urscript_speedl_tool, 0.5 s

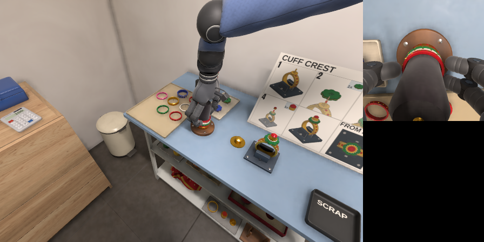R 89 467 492, 2 100 4, -73 4 -68, 57, tips 0 -42 168, 15 38 165, -15 37 168. Camera 531, 0 71 71, 100 0 0

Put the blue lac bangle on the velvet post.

speedl(in_tool([-0.001, -0.003, -0.055, 0.00, 0.00, 0.07]), a=5)
rq_move(159)
set_thumb([0.000, 0.004, -0.005])
set_index([0.000, 0.003, 0.002])
set_middle([0.000, 0.000, -0.006])
